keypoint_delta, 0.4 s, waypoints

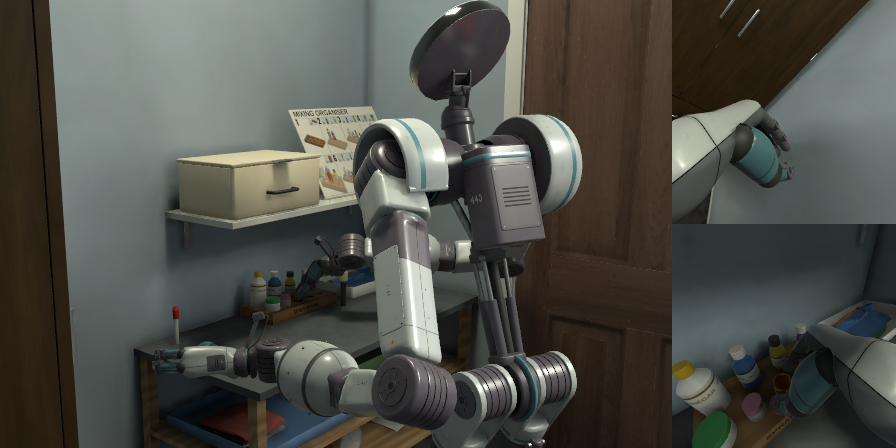R -112 654 2298, -64 77 0, -1 -1 100, 29, tips 21 24 153, 22 92 154, 9 55 90. L -380 620 1647, -77 18 62, 64 9 77, 22, tips 21 -37 154, 30 -80 155, 6 -79 155. Base. Camera 718, 0 19 98, 100 0 0

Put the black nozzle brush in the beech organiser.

R502494500501501505501501496t500501500i500500500m499500503 L500500500502501504497500497t500500500i500500500m500501500 B500500500
